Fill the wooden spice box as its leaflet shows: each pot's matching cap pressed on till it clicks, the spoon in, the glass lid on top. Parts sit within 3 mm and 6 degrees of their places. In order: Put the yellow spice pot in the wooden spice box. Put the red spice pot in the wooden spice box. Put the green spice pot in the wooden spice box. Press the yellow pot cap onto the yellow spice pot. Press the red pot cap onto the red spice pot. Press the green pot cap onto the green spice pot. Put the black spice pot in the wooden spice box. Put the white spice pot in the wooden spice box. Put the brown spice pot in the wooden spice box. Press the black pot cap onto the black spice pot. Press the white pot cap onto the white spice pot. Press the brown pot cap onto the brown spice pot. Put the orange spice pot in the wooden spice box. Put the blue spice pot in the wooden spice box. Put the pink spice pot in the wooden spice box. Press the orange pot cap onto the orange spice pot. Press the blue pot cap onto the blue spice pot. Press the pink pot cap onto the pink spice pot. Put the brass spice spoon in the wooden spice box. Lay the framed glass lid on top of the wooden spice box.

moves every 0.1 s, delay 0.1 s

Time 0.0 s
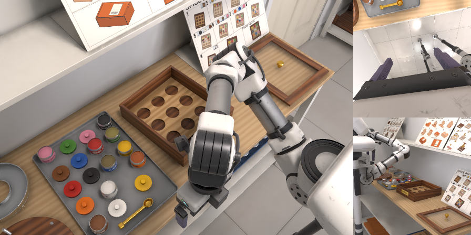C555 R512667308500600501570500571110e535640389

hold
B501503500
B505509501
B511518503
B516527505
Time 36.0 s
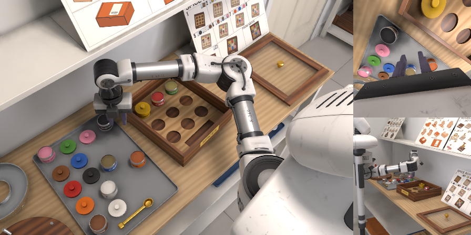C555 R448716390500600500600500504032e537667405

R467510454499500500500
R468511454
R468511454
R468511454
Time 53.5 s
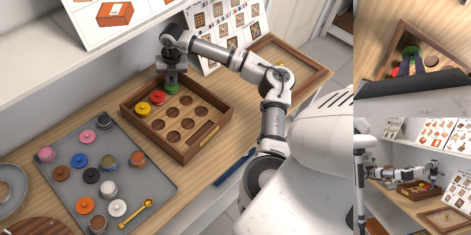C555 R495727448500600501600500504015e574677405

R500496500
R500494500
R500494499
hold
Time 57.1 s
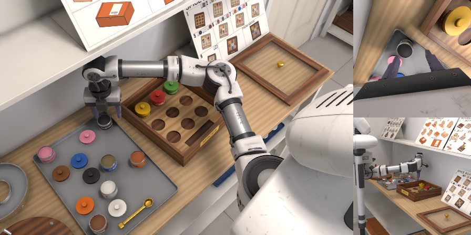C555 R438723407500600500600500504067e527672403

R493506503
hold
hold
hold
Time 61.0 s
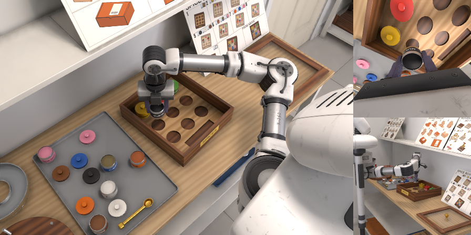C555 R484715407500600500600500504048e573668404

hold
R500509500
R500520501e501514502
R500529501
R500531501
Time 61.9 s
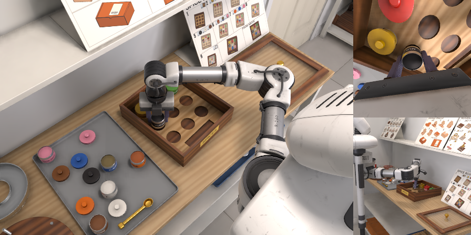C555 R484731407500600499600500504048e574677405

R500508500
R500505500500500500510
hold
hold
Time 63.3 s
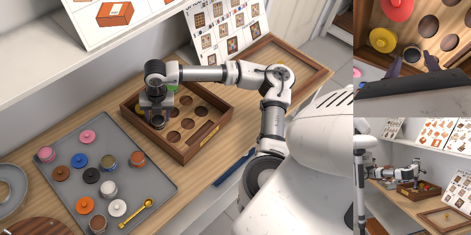C555 R483723406500600500600500504058e572671404

R476489459
R471502451
R471506450
R471508450
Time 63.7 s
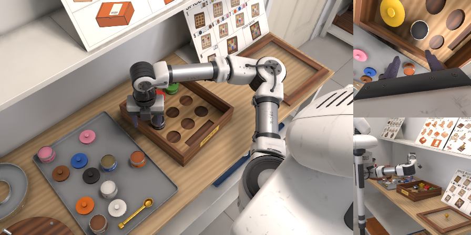C555 R473718389500600500600500504066e559668406

R471508451
R471508451
R472509451500500500500
R472509450
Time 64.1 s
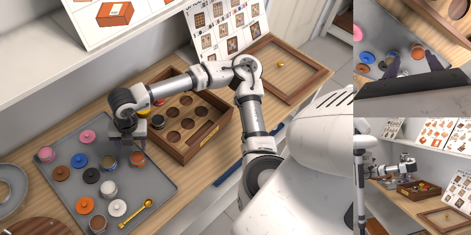C555 R461722369500600500600500504066e540666405

R472508451
R475506458
R481504467
R487503477e477504493
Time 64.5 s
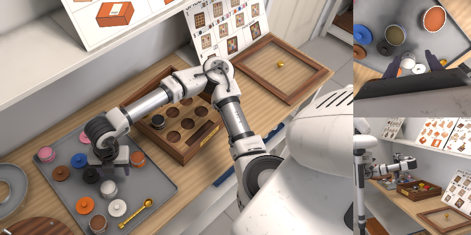C555 R450725350500600500600500504066e523666401

R491501485
R495500493
hold
R500500500
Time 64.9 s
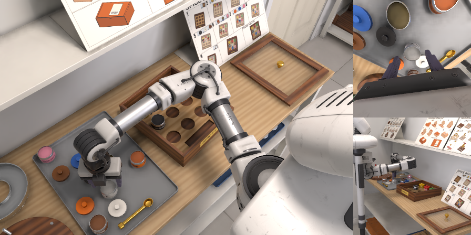C555 R447725345500600500600500504066e518667399

hold
hold
R500511500
R500521499
R500524499
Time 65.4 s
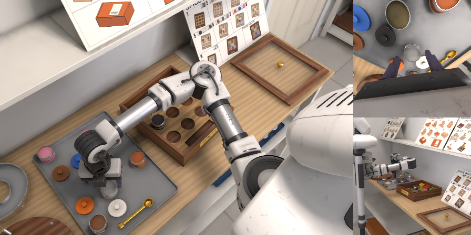C555 R447729344500600500600500504066e518669400

R500519500500500500460
R500512500500500500460
R500506500500500500460
hold
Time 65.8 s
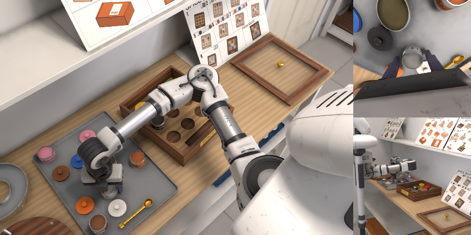C555 R447735344500600500600500504064e518671400

R501500500500500500460
R500500500500500500460
R500500500500500500490
R500500500500500500490
R500500500500500500490
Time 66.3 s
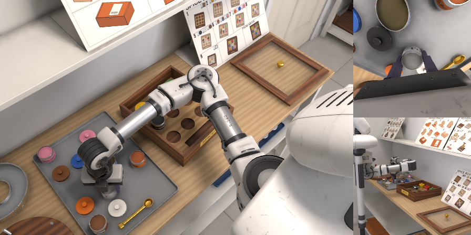C555 R447735344500600500600500504049e518671400

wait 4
R501488501
R502475503
R509465514
R518463527
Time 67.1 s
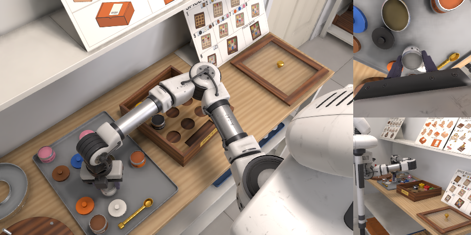C555 R448727347500600500600500504049e521667400

R525469539
R529478544
R530486547
R531490548
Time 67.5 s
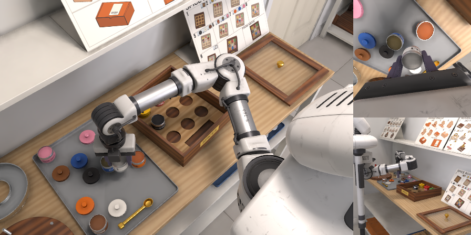C555 R460716364500600500600500504049e540664405

R531493548
R531495549
R531497549
R531498549
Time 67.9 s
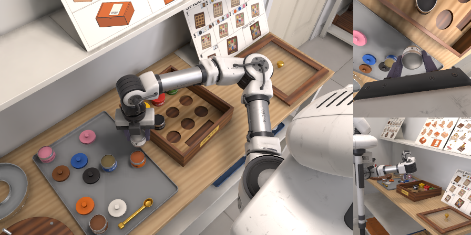C555 R473714384500600500600500504049e560666406

R531499549
R531500549
R532501549
R531501547
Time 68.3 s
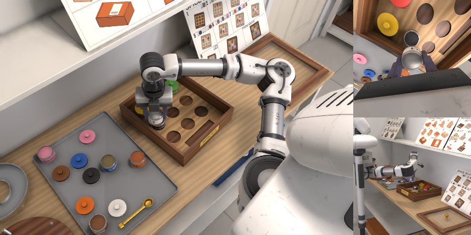C555 R486714405500600499600500504049e575670404

R526501541
R521501533
R515500523
R510500515
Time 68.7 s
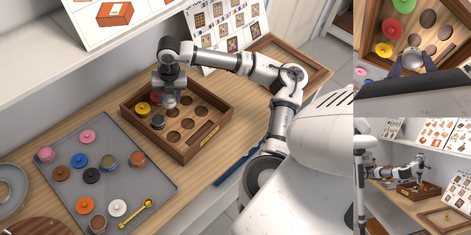C555 R495714419500600499600500504049e582671402

R504500507
hold
hold
hold
hold
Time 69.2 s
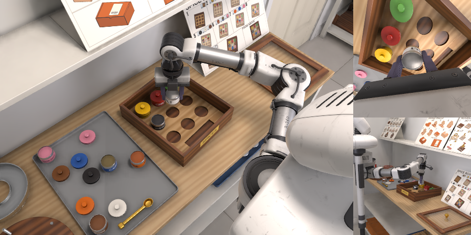C555 R497714421501600500600499504049e583671401

R500509500
R500520500
R500529500
R500532500
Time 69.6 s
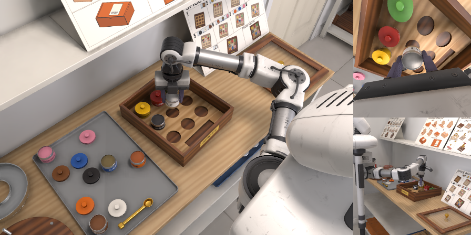C555 R496722421501600500600499504049e583675402

R500529500
R500524500
R500517500
R500512500
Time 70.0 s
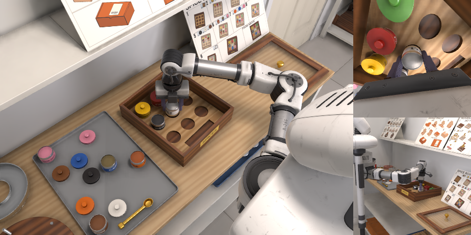C555 R496732421501600500600499504049e584680402

R500508500
R500505500500500501510
R500502500500500501509
R500502500500500500500
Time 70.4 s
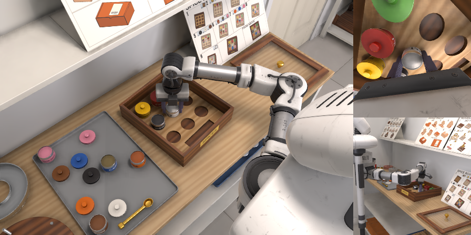C555 R497734421500600500600500504058e584681402

R500501500
hold
hold
R500488500
R499477498
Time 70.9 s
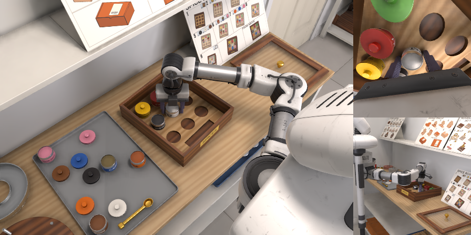C555 R497734421500600500600500504058e584680402

R494468488
R488467476500500500508
R482474464
R478483457e481490505
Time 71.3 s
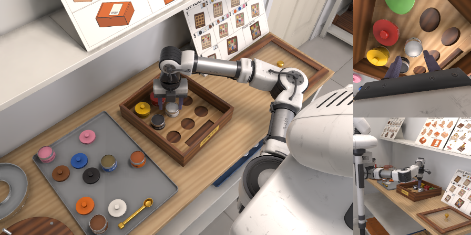C555 R493721414500600500600500504058e581673402

R476490453e477494506
R475493452e473493506
R475495452e470493506
R475497452
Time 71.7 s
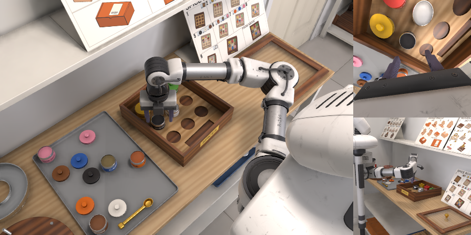C555 R483717395500600500600500504066e570670405

R476499452
R476500452
R475500452
R475501452
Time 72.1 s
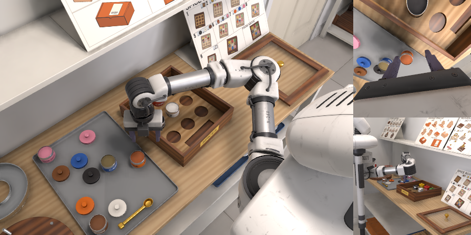C555 R473717375500600500600500504066e554667406

R475502452
R476503452
R476504452
R475505452
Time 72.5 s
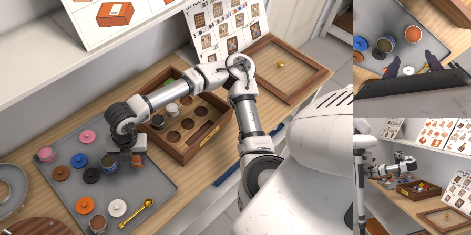C555 R462718355500600500600500504066e535664404

R475506453
R475506452499500500500
R476508452
R476509454
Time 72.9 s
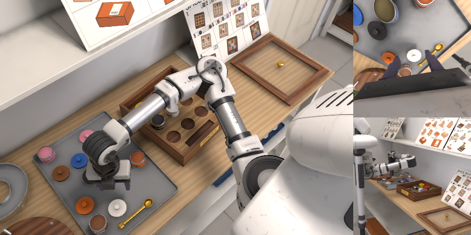C555 R452720335500600500600500504066e514662396

R480510461500500500500
R484509469
R489507479
R493505486
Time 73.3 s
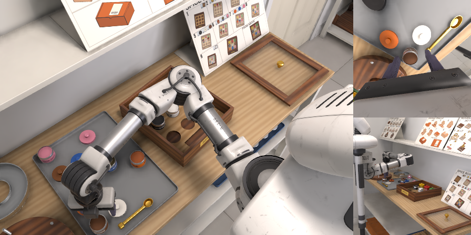C555 R444724320500600500600500504066e500663388

R497502493
R499501498
hold
hold
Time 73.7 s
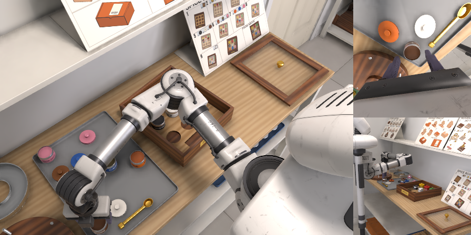C555 R443725317500600500600500504066e499663387

R500500500
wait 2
R500510500
R501521501
R501524501
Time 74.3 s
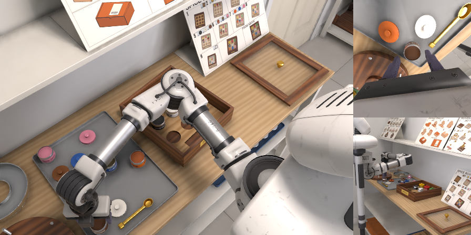C555 R443728317500600500600500504066e498665388

R500519501500500500460
R500512500500500500460
R500507500500500500460
hold
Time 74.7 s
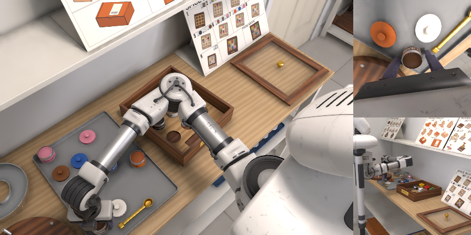C555 R443735317500600500600500504066e498668388

R500500500500500500460
R500499500500500500460
R500499500500500500490
R500500500500500500490
R500500500500500500490
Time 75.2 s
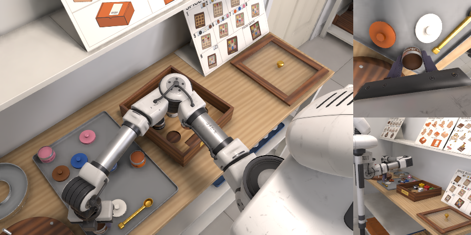C555 R443735317500600500600500504048e498668388

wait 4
R500488500
R501476502
R507467513
R515466526e528488516
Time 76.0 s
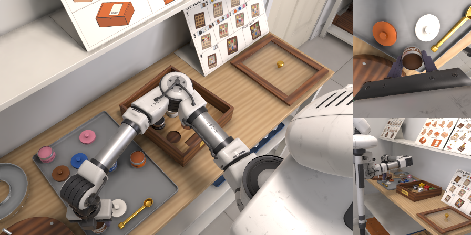C555 R443729318500600500600500504048e501664389

R521471538
R525480544
R527487548
R527490549
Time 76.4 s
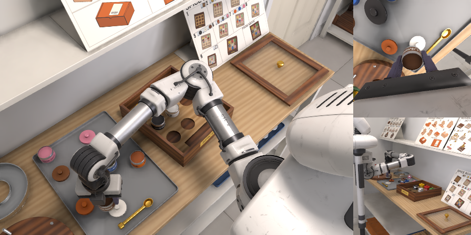C555 R452718334500600500600500504048e519662399

R528492549
R527493548
R527494549
R527495549
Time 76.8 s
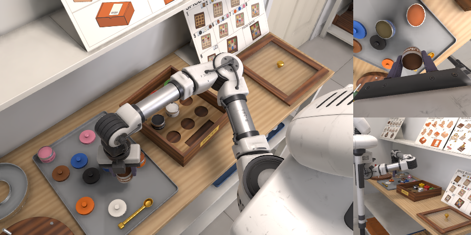C555 R464715354500600499600500504048e541664405

R528496549501500500500
R528496549
R528497549
R527497549500500500500
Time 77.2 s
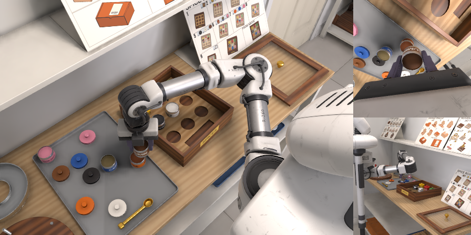C555 R476713375500600500600500504048e562667406

R527498549
R527498549e539492490
R527499550e535489489
R528499550e530496490
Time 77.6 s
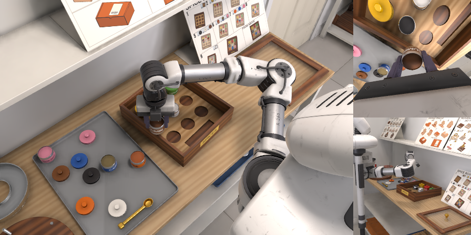C555 R487712396500600500600500504048e577666402

R528500549
R527501549
R527501549
R527503548
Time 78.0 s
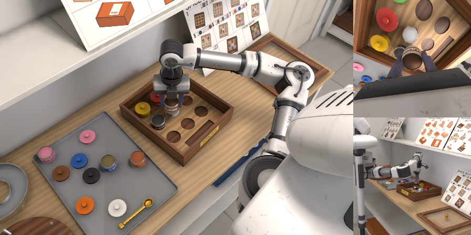C555 R499712416500600499600500504048e587669399

R523503542501500500500
R518503533
R513503523
R508502514
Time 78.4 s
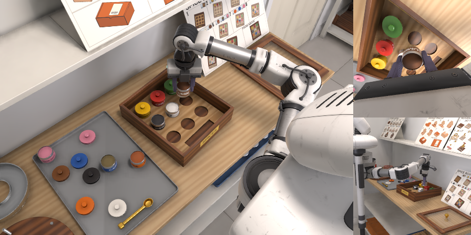C555 R508714432500600500600500504048e590671398

R504501507
hold
hold
hold
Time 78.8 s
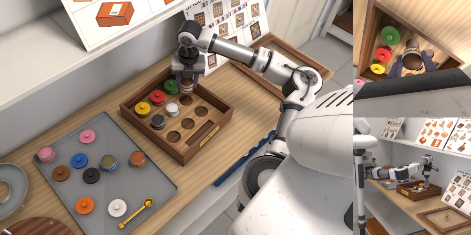C555 R509714435500600500600500504048e590671398

hold
R500509500
R500520500
R500529500
R500532500
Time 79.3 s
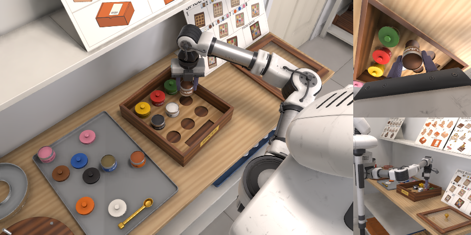C555 R509721435500600500600500504048e591674398

R500529500
R500524500
R500517500
R500512500
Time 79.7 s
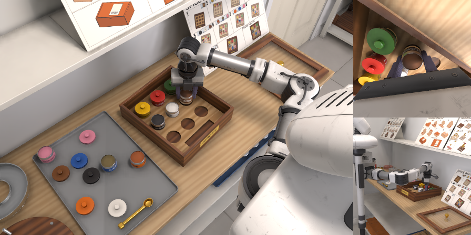C555 R509732435500600500600500504048e591680399

R500508500
R500505500500500500510
R500502500
hold
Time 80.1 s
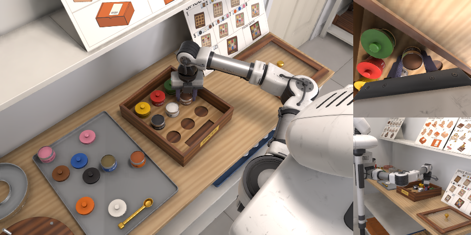C555 R509734435500600500600500504048e591681399

hold
hold
hold
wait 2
R500488500
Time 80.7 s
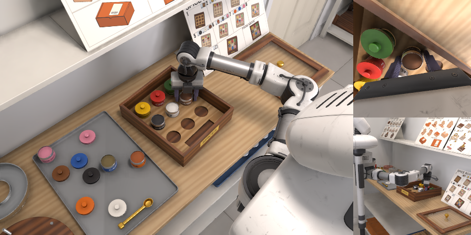C555 R509734435500600500600500504058e591681399

R499475499
R494462493
R486459486500500500473
R474468475
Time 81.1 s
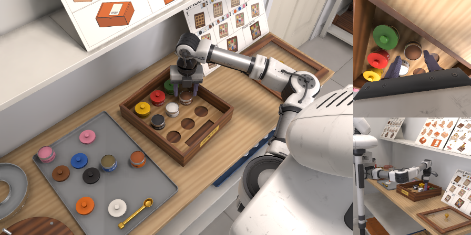C555 R507721432500600500600500504058e590674399

R465483466
R460493461
R459497460
R459499459
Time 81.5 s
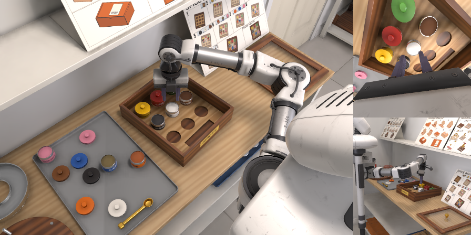C555 R491716417500600500600500504031e579669402

R459501460
R458503460
R458504460
R459505459
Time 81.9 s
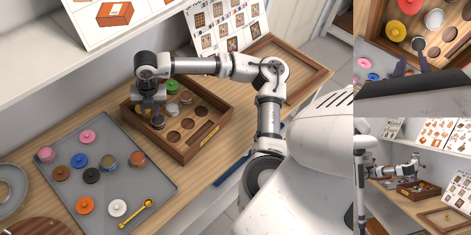C555 R474717400500600500600500504031e563667405

R459505460
R459506460
R459507460
R459507460499500500500
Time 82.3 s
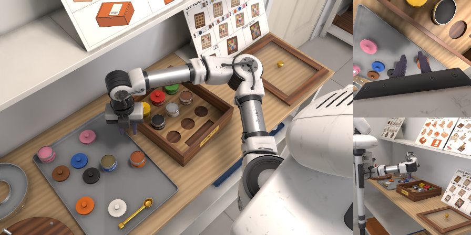C555 R456719383500600500600500504031e543666406

R459508460e451505493
R459508460e451506490
R460509461
R466508467
